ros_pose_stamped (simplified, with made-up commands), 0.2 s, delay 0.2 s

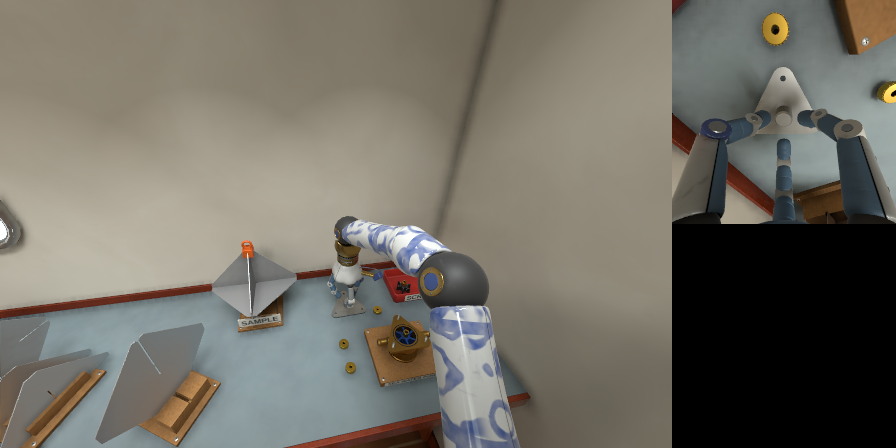R 581 220 46, 0 -1 -100, -76 65 -1, 36, tips 0 -26 147, 22 14 147, -23 13 147. Base. Camera 29 165 668, 83 13 -54, 16 -99 0
pose: {position: {x: 0.5815, y: 0.2196, z: 0.0465}, orientation: {x: 0.419, y: -0.908, z: 0.004, w: 0.000}}
gripper: {position: 0.0360}
thumb: {thumb_x: 0.0000, thumb_y: -0.0259, thumb_z: 0.1466}
index: {index_x: 0.0224, index_y: 0.0135, index_z: 0.1468}
middle: {middle_x: -0.0226, middle_y: 0.0128, middle_z: 0.1468}
base: {forward: 0.0000, left: 0.0000, turn_left: 0.000}

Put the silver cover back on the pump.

pose: {position: {x: 0.5817, y: 0.2183, z: 0.0370}, orientation: {x: 0.420, y: -0.907, z: 0.004, w: 0.000}}
gripper: {position: 0.0258}
thumb: {thumb_x: 0.0000, thumb_y: -0.0209, thumb_z: 0.1466}
index: {index_x: 0.0174, index_y: 0.0105, index_z: 0.1468}
middle: {middle_x: -0.0176, middle_y: 0.0098, middle_z: 0.1468}
